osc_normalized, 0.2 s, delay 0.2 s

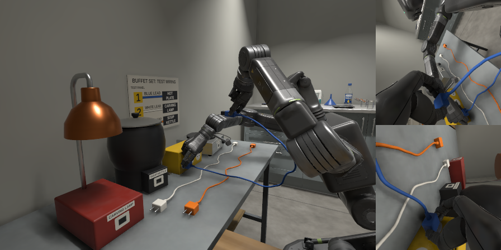R 684 167 54, 59 -9 -80, 11 99 -3, 28, tips 25 26 124, 25 70 125, 11 69 124, -10 43 56, -22 42 51. L 470 233 293, 53 -10 -84, 17 98 0, 24, tips 14 -27 124, 23 -66 126, 6 -66 125, -10 -43 56, -22 -42 51. Base. Camera 365 998 379, 34 -92 -17, -94 -35 -2

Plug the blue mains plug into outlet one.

[-0.002, 0.001, 0.002, 0.000, 0.000, 0.000, 0.73, 0.000, 0.000, 0.000, 0.000, 0.000, 0.000, 0.000, 0.000, 0.000, 0.000, 0.000, 0.000, 0.000, 0.000, 0.000, -0.003, 0.001, 0.001, 0.000, 0.000, 0.000, 0.81, 0.000, 0.000, 0.000, 0.000, 0.000, 0.000, 0.000, 0.000, 0.000, 0.000, 0.000, 0.000, 0.000, 0.000, 0.000, -0.002, 0.000, 0.002]
